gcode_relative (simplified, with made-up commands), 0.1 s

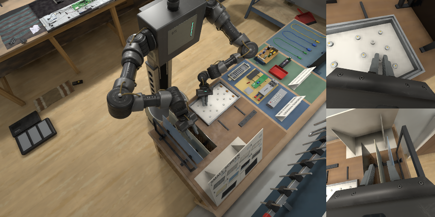R 575 -304 255, 67 1 -74, 1 -100 0, 36. L 435 -6 38, 60 -34 -72, -50 -86 -1, 11. Base. Camera 689 -577 1121, -36 26 -90, 64 77 -3

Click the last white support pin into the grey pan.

T2 G91 G1 X0.1 Y0.0 Z4.6 A0.0 B0.0 C0.0 S0.0
